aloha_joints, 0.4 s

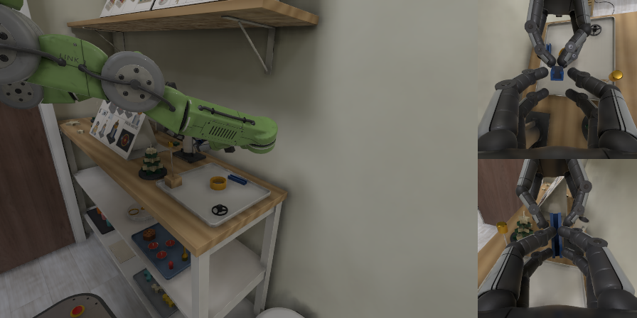R joints 25 6 56 11 116 -132 10, 522 -157 159, 7 96 -27, 97 0 26, 1, tips 18 -8 146, 18 8 147, -18 13 146, -18 -14 146. L joints -21 -9 46 72 61 -95 47, 516 -109 169, 22 -65 -72, -96 -2 -28, 27, tips 18 22 147, 18 -21 147, -18 -21 147, -18 21 147. Torso joints 780. Base. Camera 19 -691 403, 74 54 -40, 61 -79 7
[-0.359, -0.163, 0.810, 1.252, 1.073, -1.659, 0.815, 0.21, 0.018, 0.022, 0.147, 0.018, -0.021, 0.147, -0.018, -0.021, 0.147, -0.018, 0.021, 0.147, 0.443, 0.112, 0.973, 0.190, 2.027, -2.298, 0.166, 0.01, 0.018, -0.008, 0.146, 0.018, 0.008, 0.147, -0.018, 0.013, 0.146, -0.018, -0.014, 0.146, 0.780, 0.000, 0.000, 0.000]

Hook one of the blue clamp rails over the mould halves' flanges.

[-0.359, -0.163, 0.810, 1.252, 1.074, -1.659, 0.815, 0.07, 0.018, 0.011, 0.147, 0.018, -0.013, 0.147, -0.018, -0.012, 0.147, -0.018, 0.013, 0.147, 0.443, 0.112, 0.973, 0.190, 2.027, -2.298, 0.166, 0.00, 0.018, 0.008, 0.139, 0.018, -0.017, 0.133, -0.018, -0.008, 0.136, -0.018, 0.008, 0.136, 0.780, 0.000, 0.000, 0.000]
